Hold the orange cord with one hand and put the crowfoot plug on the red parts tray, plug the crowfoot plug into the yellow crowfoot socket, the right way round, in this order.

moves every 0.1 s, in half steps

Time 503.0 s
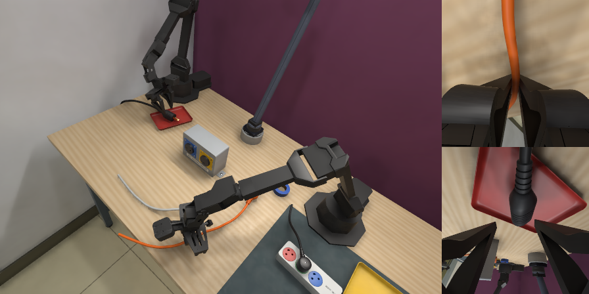C546 R464680475543585471544509590052 L497693331484599500539507408004

R492520519463508503500
R503530503
R516540490488504498500
R523542482
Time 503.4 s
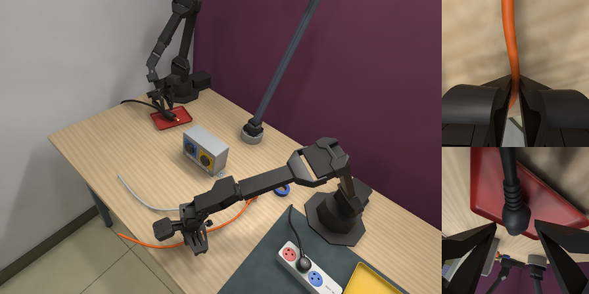C546 R463684477541580457546523586052 L497693331484599500539507408004

R524538481
R516526484
hold
hold
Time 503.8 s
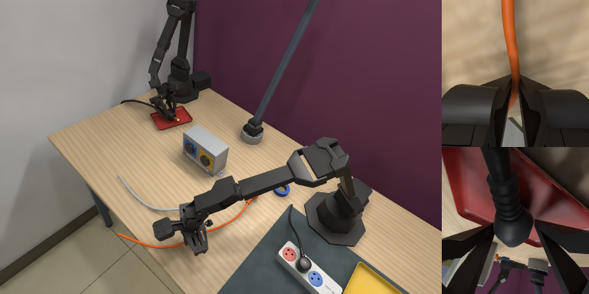C546 R466689475542580457546522586052 L497693331484599500539507408004

hold
R503498500500500500460
R503498500500500500460
R503498500500500500460
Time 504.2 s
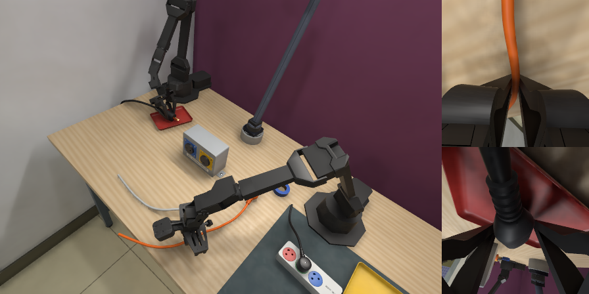C546 R466689475542580457546522586044 L497693331484599500539507408004

R503498500499500502460
R501498498499500502490
R501498498499500502490
R501498498500500500490
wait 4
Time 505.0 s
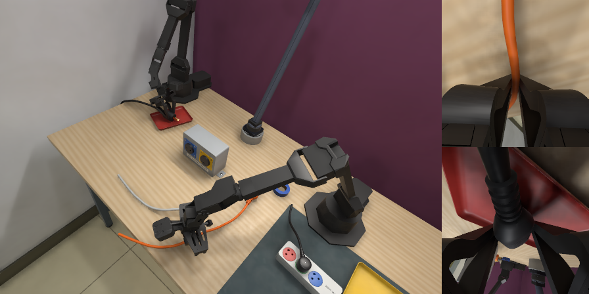C546 R466690475542580457546522586038 L497693331484599500539507408004

R494466498496500502500
R488438493
R488430461500500497500
R493442424505500491500
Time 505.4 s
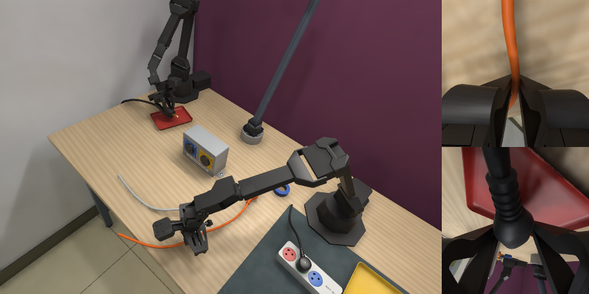C546 R466684474542580457548520586038 L497693331484599500539507408004

R503464393509500486500
R513478373511498483500
R513484363509500484500
R513484357509500484500
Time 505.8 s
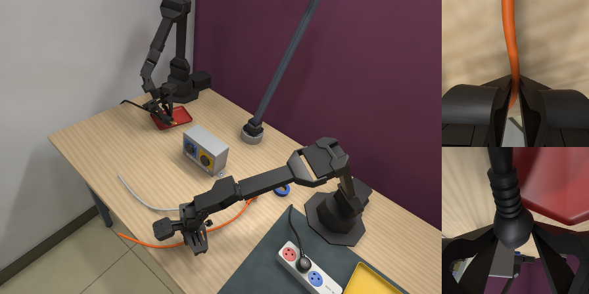C546 R466681456549579463551508586038 L497693331484599500539507408004

R511486356507500485500
R511486356507500485500
R510486357507500485500
R512484358507502485500
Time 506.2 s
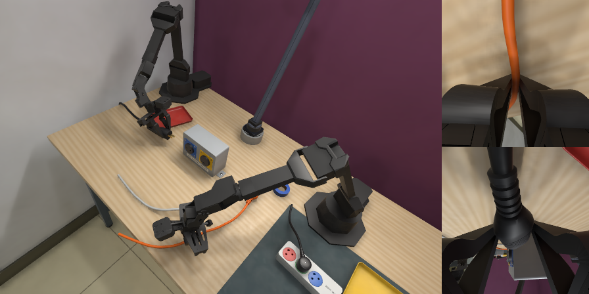C546 R467681435555577468553497585038 L497693331484599500539507408004

R517482358509502484500
R527480358509502484500
R543480361507500482500
R561478365508500481500
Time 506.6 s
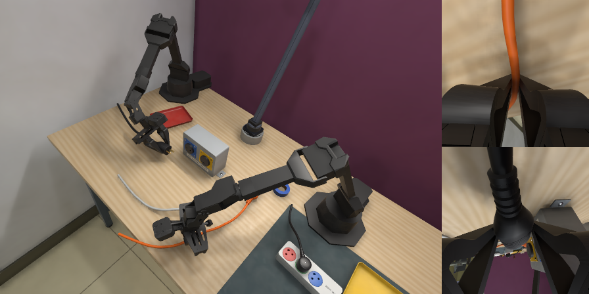C546 R470681415561574472555485582038 L497693331484599500539507408004

R571478369507500480500
R577476371508502478500
R577474371508502478500
R574474371508502478500
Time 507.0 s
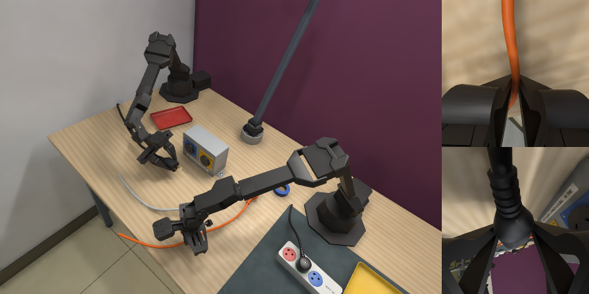C546 R479682396569569477555471578038 L497693331484599500539507408004

R570474379507502480500
R566478391504500483500
R555488418500500487500
R542502447498498490500
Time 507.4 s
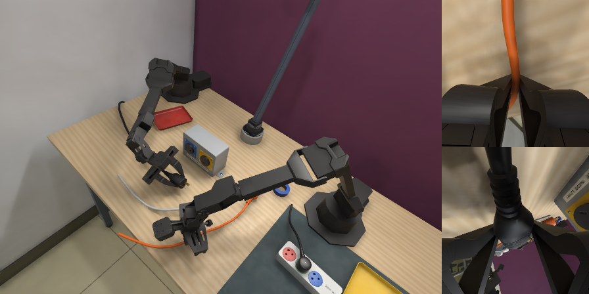C546 R487684381574564480554461574038 L497693331484599500539507408004

R527514471
R516520484
R512508489
hold
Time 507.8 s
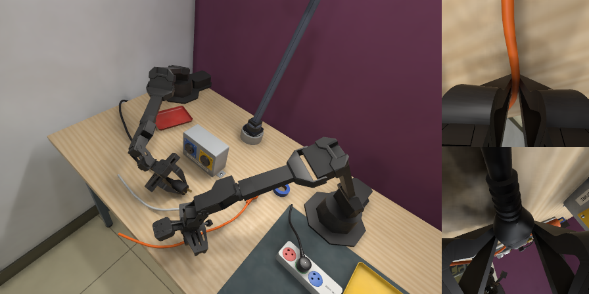C546 R489689379575563480553460574038 L497693331484599500539507408004

hold
R508490494
R507490495494498500522 L487480503498502506540
L487480503498502506540
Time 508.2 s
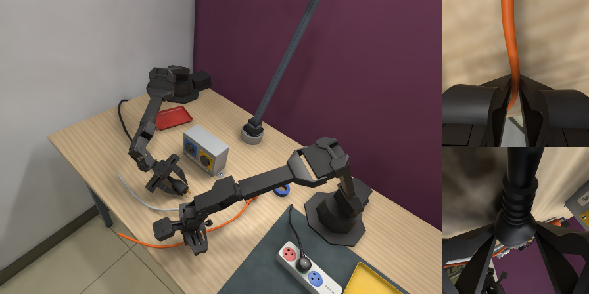C546 R489689379576562480553459575047 L497693331484599500539507408010

L487480503498502506540
L487480503498502506540
L487480503498502506532
hold
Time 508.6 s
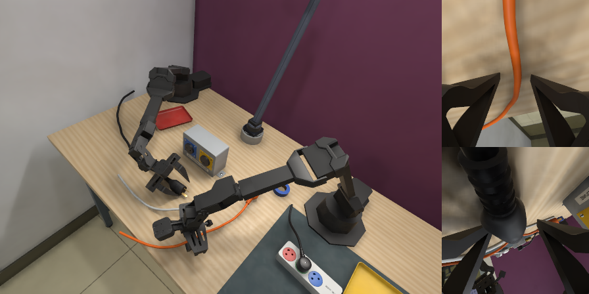C546 R490689379577561480552459575059 L497693331484599500539506408046

hold
hold
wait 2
R498490496 L489474504
R478470505 L489440501498502509500
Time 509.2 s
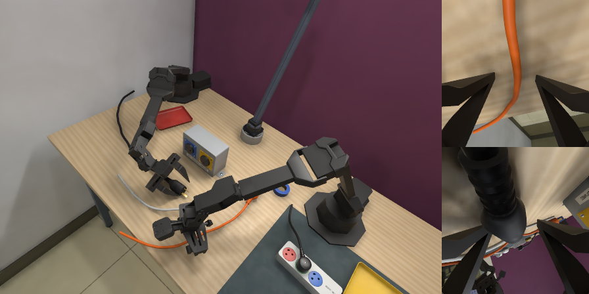C546 R490689379576561480552460575059 L497693331484599500539506408056

R453448515495500506500 L489402504497504510500
R440428525493492520500 L486372522492518509500
R432408532488480539500 L480358549489534507500
R436386533482466556500 L475396586486556498500
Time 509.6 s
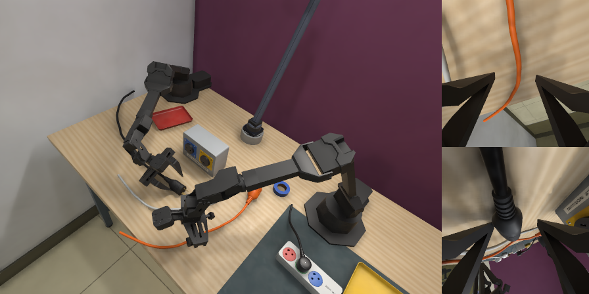C546 R483687383572568484552463577060 L498684332485599499533504406056

R443376541480456567500 L469438618481572492500
R424376556481458563500 L466464634478582489500
R399380577485464555500 L465480638476586485500
R373386595487472547500 L468482635476586485500
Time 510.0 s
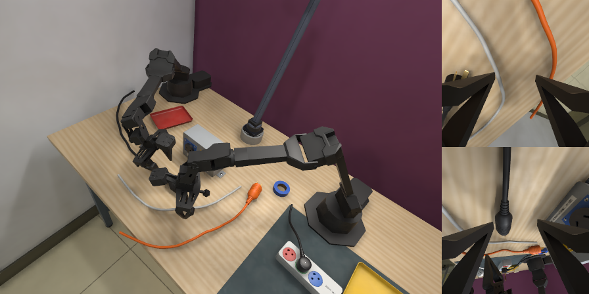C546 R471674394547588495539484591060 L494679353493600493485492401056

R356396604489478541500 L465478629476586488500
R353398607489480538500 L463480628478582489500
R367402603489480535500 L461484624479576490500
R393410590490482531500 L459494604485556493500
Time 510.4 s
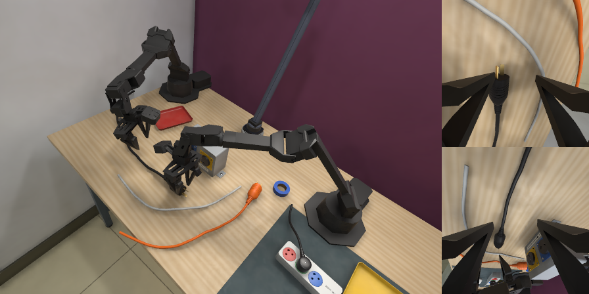C546 R449663410529596498530493595060 L489680373497599483443485419056

R417422571491484526500 L460502579490534497500
R447440547 L468500544
R471454525 L477492518
hold
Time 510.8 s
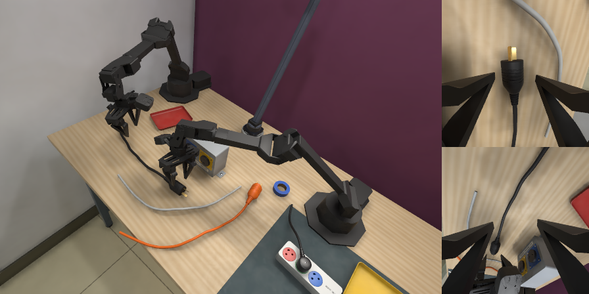C546 R440659417521598498526496597060 L486683380499598480435484426056

hold
L484488510502492507494
L480502515502484507500
L481520507502482507500
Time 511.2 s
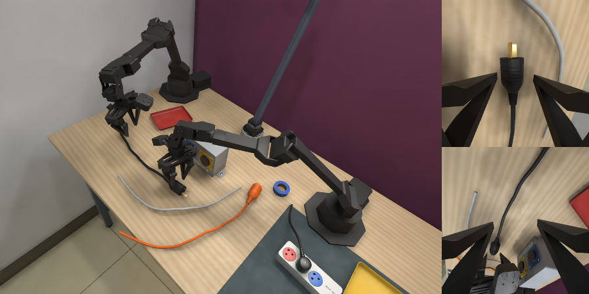C546 R440659417521598499525496597060 L485684381499598480438484424050

L484532497500484506500
L488532493
L490526487499494504500
L493516486
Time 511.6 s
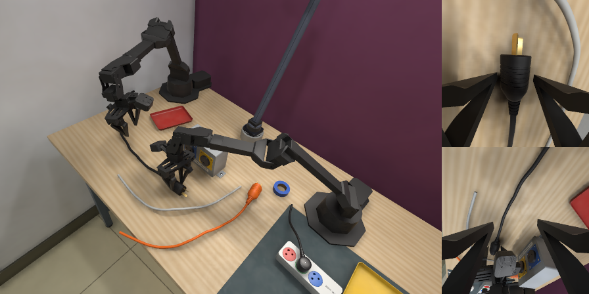C546 R440659417521598499525496597060 L483692381499598480442484420050

hold
hold
hold
L495486493500498503460
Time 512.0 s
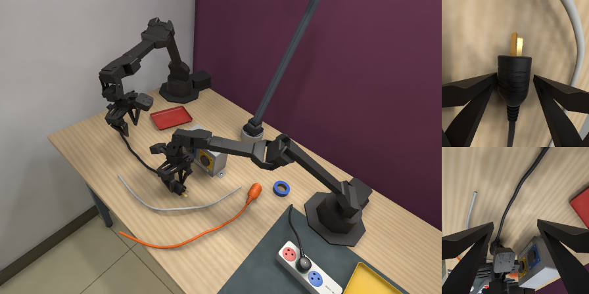C546 R440659417521598499525496597060 L483693380499598480443483420050

L495486493500498503460
L495486493500498503460
L495484493500498503460
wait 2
L496458502502484504500
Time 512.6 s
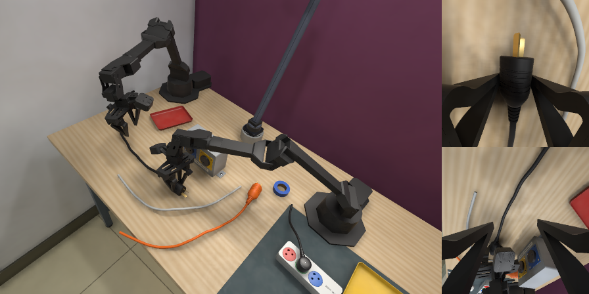C546 R440659417521598499525496597060 L483693380500598480443484420039

L499432510502470504500
L509404511506452505500
L520392507510440506500
L520406507519436508500
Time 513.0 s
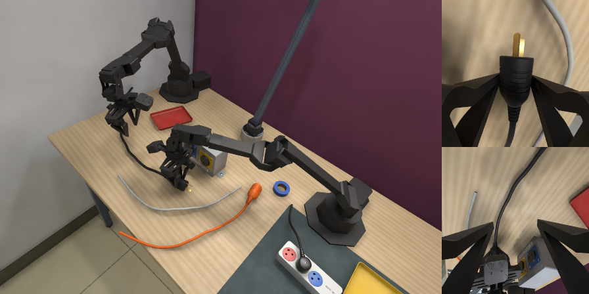C546 R440659417521598499525496597060 L486688381507598482461486409039

L512410505528436513500
L504420498535436514500
L500434494538436514500
L498438493541436513500
